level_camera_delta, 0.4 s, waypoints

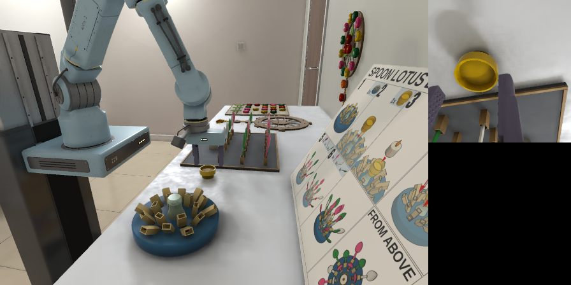R -53 266 613, 0 100 1, -98 0 21, 58. Camera 315, -1 33 94, 100 4 0

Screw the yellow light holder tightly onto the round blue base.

R499522500500500500500
